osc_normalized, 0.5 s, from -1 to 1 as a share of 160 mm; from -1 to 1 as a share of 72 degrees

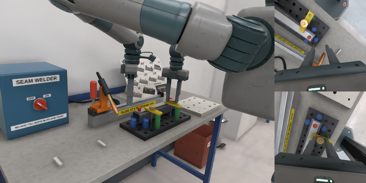R 453 -116 118, 0 0 -100, -97 -24 0, 39. L 494 155 157, 0 0 -100, -70 71 0, 44. Base. Camera -98 726 444, 67 -69 -28, -71 -71 6

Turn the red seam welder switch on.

[0.002, 0.000, 0.002, 0.002, 0.000, 0.808, 0.39, 0.000, 0.000, 0.000, 0.000, 0.000, 0.000, 0.31, 0.000, 0.000, 0.000]
